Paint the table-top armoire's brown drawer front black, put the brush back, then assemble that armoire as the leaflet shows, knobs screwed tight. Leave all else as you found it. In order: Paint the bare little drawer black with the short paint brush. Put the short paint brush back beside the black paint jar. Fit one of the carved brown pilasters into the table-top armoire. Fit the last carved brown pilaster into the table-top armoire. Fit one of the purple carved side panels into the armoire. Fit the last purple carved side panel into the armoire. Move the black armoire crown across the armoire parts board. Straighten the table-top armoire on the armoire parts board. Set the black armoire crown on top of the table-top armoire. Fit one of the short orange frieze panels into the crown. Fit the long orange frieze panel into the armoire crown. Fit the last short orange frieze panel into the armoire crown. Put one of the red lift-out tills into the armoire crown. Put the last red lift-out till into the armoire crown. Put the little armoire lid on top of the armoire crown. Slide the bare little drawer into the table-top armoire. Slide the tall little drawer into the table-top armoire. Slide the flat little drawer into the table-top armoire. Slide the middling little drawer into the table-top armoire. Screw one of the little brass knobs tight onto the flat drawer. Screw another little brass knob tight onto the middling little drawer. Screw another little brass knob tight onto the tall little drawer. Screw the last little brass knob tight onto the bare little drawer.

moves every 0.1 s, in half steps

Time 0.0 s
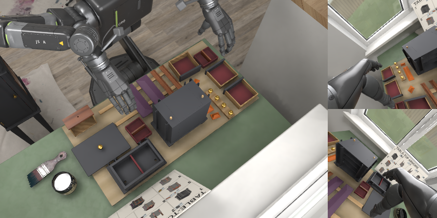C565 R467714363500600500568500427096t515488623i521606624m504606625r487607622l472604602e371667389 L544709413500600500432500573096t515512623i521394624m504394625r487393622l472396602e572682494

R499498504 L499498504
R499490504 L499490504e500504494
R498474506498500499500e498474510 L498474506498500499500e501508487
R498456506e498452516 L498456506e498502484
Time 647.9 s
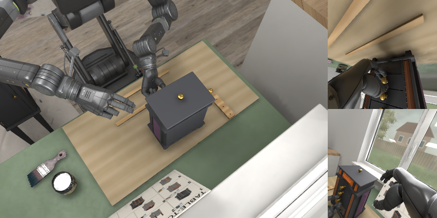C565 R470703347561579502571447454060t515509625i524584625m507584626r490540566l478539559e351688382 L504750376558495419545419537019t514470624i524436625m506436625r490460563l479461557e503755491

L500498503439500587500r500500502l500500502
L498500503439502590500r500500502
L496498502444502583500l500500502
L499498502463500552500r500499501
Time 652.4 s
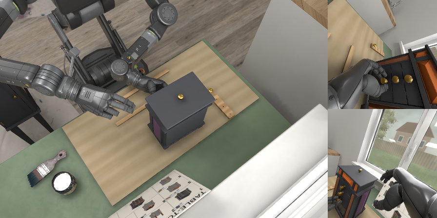C565 R470703347561579502571447453060t515509625i524584625m507584626r490540566l478539559e351688382 L504751376549497413424449459017t514470625i524437625m506438624r490458556l478459551e502738470

L499498502442500589500
L498498503442500589500r500500501l500501501
L499498504441500588500r500502503l501502502
L500498503439500590500
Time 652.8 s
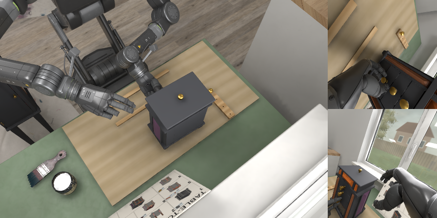C565 R470703347561579502571447454060t515509625i524584625m507584626r490540566l478539559e351688382 L504751376553494415475403492018t515470624i524437625m506438624r490458557l478460552e504746479

L499498502441500588500m500499501r500501506l501501505
L499498502441500588500
L500498503441500588500e501538561
L500498503439500590500r500500502l500500503e503532562
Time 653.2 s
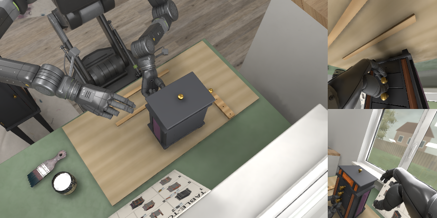C565 R470703347561579502571447454060t515509625i524584625m507584626r490540566l478539559e351688382 L504750376558495418538414533018t515470624i524437625m506437625r490460563l479461557e504754491

L499498502439500590500r500500502l500500502e502528560
L496498502441502588500r500500502
L498498503443502582500r500500502l500500501
L500500503464500551500
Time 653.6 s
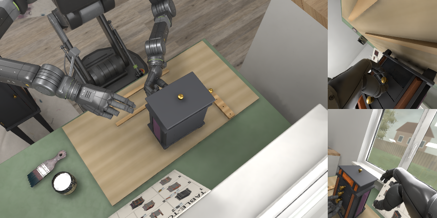C565 R470703347561579502571447454060t515509625i524584625m507584626r490540566l478539559e351688382 L504750376560499420577473558018t515470624i524437625m506437625r490460565l479461559e501761502

L500500503485500519500
hold
hold
hold
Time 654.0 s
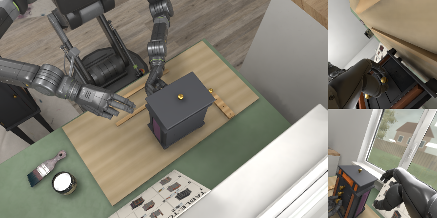C565 R470703347561579502571447453060t515509625i524584625m507584626r490540566l478539559e351688382 L504750376560499420579483559019t515470624i524437625m506437625r490460566l479461559e499762503

hold
L499498502t500497500i499502500m500503500
Lt500495500i499505500m500505500
Lm500505500
Lt501500500i500501500m500505500
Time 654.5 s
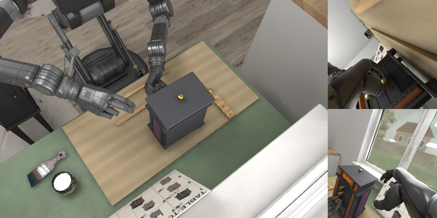C565 R470703347561579502571447454060t515509625i524584625m507584626r490540566l478539559e351688382 L504750376560499420579483559014t515469625i524439626m506441626r490460566l479461559e499762503

Lt501495499i500502499m500501499
Lt501488496i499505498m500504497r500500498l500500499
Lt501483495i499507498m500505497r500500497l501500497
Lt501487496i499506498m500505498
L500498503505500494500r500500497
L499498502525500464500r500500497l501499498
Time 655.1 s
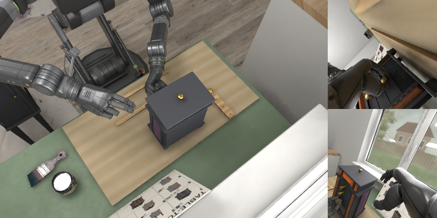C565 R470703347561579502571447454060t515509625i524584625m507584626r490540566l478539559e351688382 L504750376560499420578481559011t515467624i524440625m507441625r490460563l479461556e499762503

L499500502545500431500l501500498e539466465
L502500501555500414500r500500497l500500498
L503500502561500410500t501486496i499507498m499505498l500500498e538448441
L503498502561500410500t502485495i499508498m499506498r500499497l500500498
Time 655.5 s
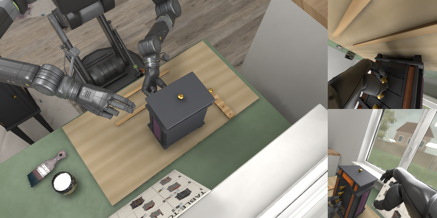C565 R470703347561579502571447453060t515509625i524584625m507584626r490540566l478539559e351688382 L504751376558494419550424541011t515467624i524440625m506441625r491460559l479460554e508753494

L503498502559500412500t502483494i498509497m499507497l500499498
L503498502559500412500
L503498502561500410500t502483494m500507497r499499498l500499499
L503498502561500410500i499510497l500499499
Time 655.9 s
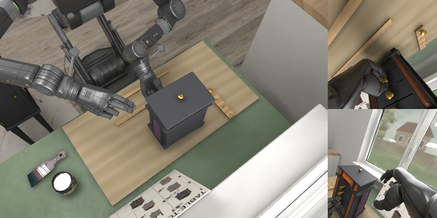C565 R470703347561579502571447453060t515509625i524584625m507584626r490540566l478539559e351688382 L504751376553493416490401502010t516466624i523439625m506442625r490459557l479459552e510742480

L503496502559498412500e478458440
L503496502559498412500t498483494m500505498r500498499l500499499
L505496504558498411500
L505494504558500411500
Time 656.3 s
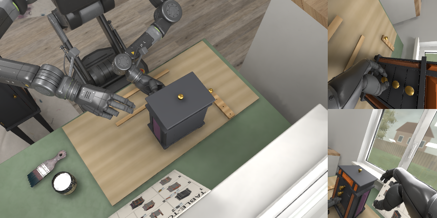C565 R470703347561579502571447453060t515509625i524584625m507584626r490540566l478539559e351688382 L504751375549496413433435465008t520465624i525439626m505445624r490457556l478458551e505734469

L505494504558500411500t494484494i497511496m501502499
L506494502559500409500t491484494i497512496m501500500e473494479
L506492502554498416500t488485494i497513495m501497501e477518497
L504492505534498445500e485520504
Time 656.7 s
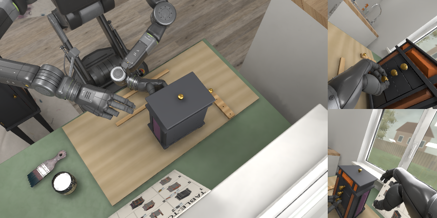C565 R470703347561579502571447453060t515509625i524584625m507584626r490540566l478539559e351688382 L504751375548501412412505452005t521464624i524438626m505450622r490457556l478458551e501732465

L502492504t490486494i499512496m501493503e493508502
L502490504501500496500e497500500
Lt502488496m501492504
Lt504488497i497515495
